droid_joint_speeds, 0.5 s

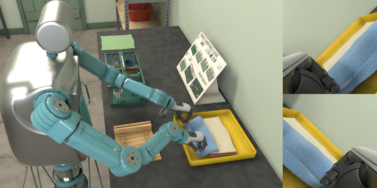R joints 50 16 -66 68 0 -49 66, 630 -95 849, 28 1 -96, 96 3 28, 0, tips 15 35 125, 21 50 126, 4 51 124. L joints 45 14 -55 68 -2 -48 57, 630 101 847, 27 -1 -96, -96 4 -27, 0, tips 16 -33 124, 21 -48 125, 5 -46 125. Torso joints 366. Base. Camera 228 -951 1855, 12 79 -60, 99 -16 -1

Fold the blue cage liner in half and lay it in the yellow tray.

[0.00, 0.00, -0.08, -0.02, 0.05, 0.00, 0.03, 1.00, 0.000, 0.000, 0.000, 0.000, 0.000, 0.000, 0.000, 0.000, 0.000, -0.01, 0.01, -0.06, -0.01, 0.05, 0.00, 0.03, 1.00, 0.000, 0.000, 0.000, 0.000, 0.000, 0.000, 0.000, 0.000, 0.000, -0.002, 0.000, 0.000, 0.000]
